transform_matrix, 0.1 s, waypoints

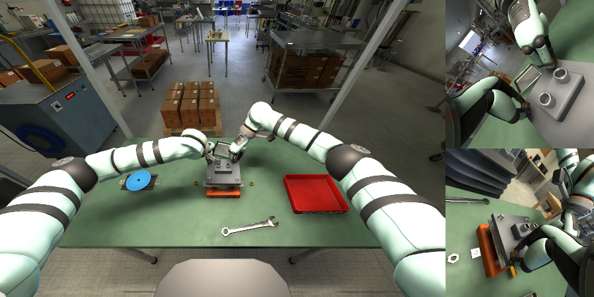R 506 -55 120, 0 0 -100, -53 85 0, 5, tips 11 27 104, 14 51 105, 5 37 53. L 507 50 121, -1 0 -100, -96 27 1, 5, tips 14 -27 104, 13 -51 106, 5 -38 52. Base. Head 0 42. Camera 120 0 599, 69 0 -73, 0 -100 0
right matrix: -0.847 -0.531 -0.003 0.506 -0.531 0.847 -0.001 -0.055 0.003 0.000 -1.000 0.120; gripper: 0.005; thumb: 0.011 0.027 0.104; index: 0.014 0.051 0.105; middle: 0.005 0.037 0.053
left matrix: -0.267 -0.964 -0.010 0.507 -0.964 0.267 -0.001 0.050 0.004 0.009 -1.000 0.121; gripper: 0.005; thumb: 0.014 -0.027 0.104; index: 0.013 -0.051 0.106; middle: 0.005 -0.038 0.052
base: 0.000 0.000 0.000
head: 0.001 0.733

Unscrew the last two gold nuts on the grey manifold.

right matrix: -0.541 -0.841 -0.001 0.505 -0.841 0.541 -0.010 -0.055 0.009 -0.004 -1.000 0.120; gripper: 0.000; thumb: 0.015 0.041 0.100; index: 0.016 0.036 0.099; middle: 0.005 0.038 0.053
left matrix: 0.160 -0.987 -0.006 0.505 -0.987 -0.160 0.003 0.050 -0.004 0.006 -1.000 0.121; gripper: 0.000; thumb: 0.016 -0.041 0.099; index: 0.016 -0.035 0.100; middle: 0.005 -0.038 0.053
base: 0.001 0.001 0.000
head: -0.006 0.733
